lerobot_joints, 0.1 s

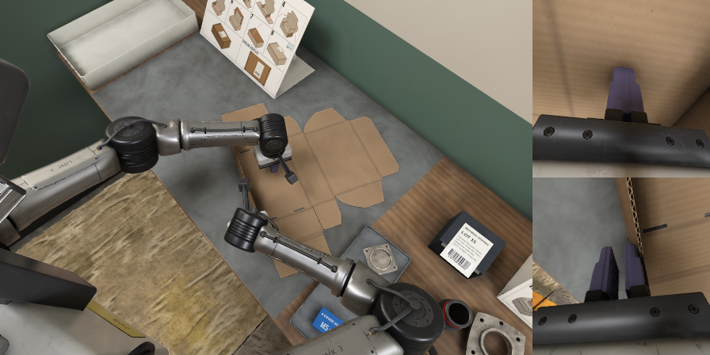R joints 72 44 -100 131 46 -74 48, 401 -128 60, 33 15 -93, 70 -71 13, 11. L joints 70 -6 -86 48 71 -81 -78, 600 -80 15, 1 0 -100, -73 68 -1, 0. Torso joints 363. Base. Camera 193 -299 878, 38 23 -90, 48 -88 -2
{"right_j1.pos": 72.3, "right_j2.pos": 44.3, "right_j3.pos": -100.0, "right_j4.pos": 131.4, "right_j5.pos": 45.7, "right_j6.pos": -74.0, "right_j7.pos": 48.1, "right_grip.pos": 12, "left_j1.pos": 70.1, "left_j2.pos": -5.9, "left_j3.pos": -86.1, "left_j4.pos": 47.9, "left_j5.pos": 71.2, "left_j6.pos": -80.8, "left_j7.pos": -78.5, "left_grip.pos": 0, "t1.pos": 363.2, "forward.pos": 0.0, "left.pos": 0.0, "turn_left.pos": 0.0}

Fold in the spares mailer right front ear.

{"right_j1.pos": 69.8, "right_j2.pos": 47.7, "right_j3.pos": -101.4, "right_j4.pos": 136.2, "right_j5.pos": 41.6, "right_j6.pos": -74.1, "right_j7.pos": 50.8, "right_grip.pos": 12, "left_j1.pos": 69.2, "left_j2.pos": -5.8, "left_j3.pos": -86.6, "left_j4.pos": 47.7, "left_j5.pos": 70.9, "left_j6.pos": -80.3, "left_j7.pos": -78.7, "left_grip.pos": 0, "t1.pos": 362.8, "forward.pos": -0.2, "left.pos": 0.1, "turn_left.pos": 0.0}
